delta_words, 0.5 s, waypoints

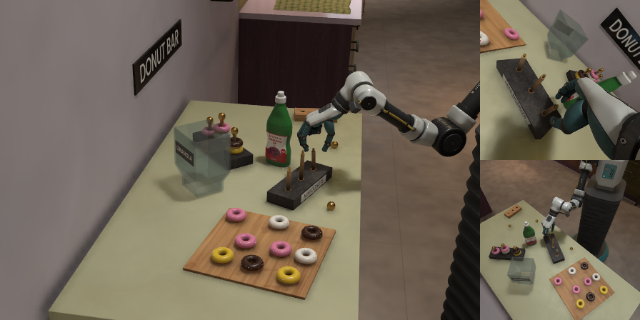R 238 825 1749, -5 100 0, -100 -5 7, 39, tips 15 20 124, 24 75 125, 6 74 125, -10 41 61, -22 41 54. Base. Camera 935, 1 45 89, 100 -1 0

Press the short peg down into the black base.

R right 29 up 17 away 6 open 8t500496500i500504500m501503500r500500504l501498504 B500500500
